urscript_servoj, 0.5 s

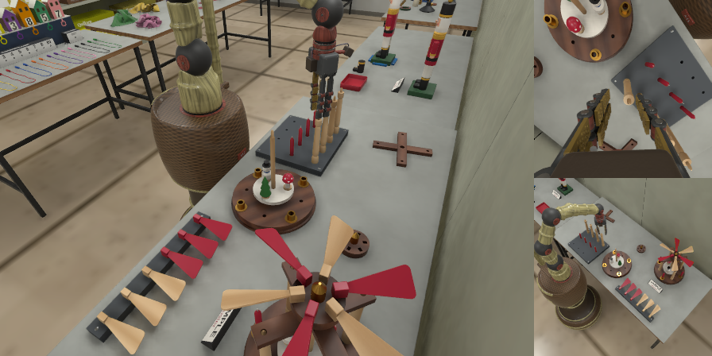R joints -1 -3 30 100 -1 53 131, 513 5 233, 0 -1 -100, -77 63 -1, 43. Torso joints 194. Base. Camera 814 -846 726, -38 65 -66, 87 48 -3
servoj([-0.0153, -0.0566, 0.5161, 1.7517, -0.0163, 0.9287, 2.2816])
rq_move(171)
set_torso([0.194])
set_base([0.000, 0.000, 0.0000])

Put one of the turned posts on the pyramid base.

servoj([-0.0430, -0.0541, 0.5215, 1.7539, 0.0036, 0.9158, 2.2537])
set_base([0.000, 0.000, 0.0003])
